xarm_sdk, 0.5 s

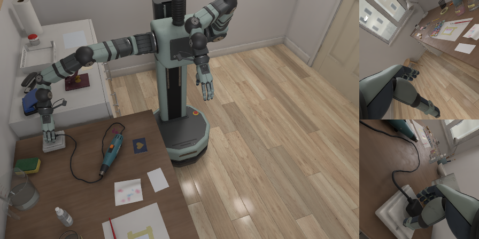R 325 -743 54, 1 -21 -98, 100 1 1, 56, tips 12 5 105, 18 74 106, 3 73 105, -10 74 102. L 511 -52 303, 0 0 -100, -100 0 0, 81, tips 13 10 103, 18 -89 104, 3 -89 105, -11 -90 102. Camera 1254 -400 1025, -64 21 -74, 32 95 0
right.set_servo_cartesian([324.5, -742.7, 54.2, 179.7, 12.0, 90.2])
right.set_gripper_position(590)
right.move_thumb(12.3, 4.9, 104.9)
right.move_index(17.8, 73.5, 105.6)
right.move_middle(3.2, 73.4, 105.5)
right.move_ring(-10.5, 74.1, 101.9)
left.set_servo_cartesian([511.2, -51.6, 303.2, 179.8, 0.1, -90.0])
left.set_gripper_position(850)
left.move_thumb(12.6, 10.3, 103.3)
left.move_index(17.8, -89.0, 104.3)
left.move_middle(3.4, -89.5, 105.3)
left.move_ring(-10.6, -90.1, 102.1)

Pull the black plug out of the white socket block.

right.set_servo_cartesian([324.5, -742.8, 54.2, 179.7, 12.0, 90.3])
right.set_gripper_position(528)
right.move_thumb(12.3, 7.9, 104.9)
right.move_index(17.8, 69.5, 105.6)
right.move_middle(3.2, 68.4, 105.4)
right.move_ring(-10.5, 69.1, 101.9)
left.set_servo_cartesian([511.2, -51.6, 303.2, 179.9, 0.0, -90.0])
